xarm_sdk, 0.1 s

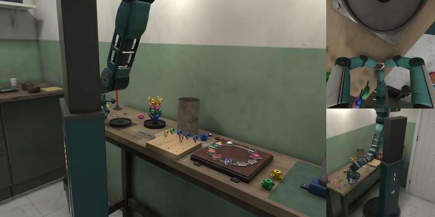R 7 403 850, 0 0 -100, -93 -37 0, 21, tips 0 -20 136, 16 9 136, -15 9 136. Base. Camera -209 -783 1254, 43 86 -27, 90 -44 3
arm.set_servo_cartesian([7.1, 402.7, 849.9, 180.0, -0.1, -68.3])
arm.set_gripper_position(119)
arm.move_thumb(0.0, -19.7, 136.2)
arm.move_index(16.0, 9.2, 136.5)
arm.move_middle(-15.3, 8.8, 136.4)
base.move(0.0, 0.0, 0.0)

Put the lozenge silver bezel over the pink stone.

arm.set_servo_cartesian([7.1, 402.8, 849.5, 180.0, -0.1, -68.3])
arm.set_gripper_position(29)
arm.move_thumb(0.0, -16.6, 135.0)
arm.move_index(11.7, 6.1, 134.3)
arm.move_middle(-11.1, 5.7, 134.1)
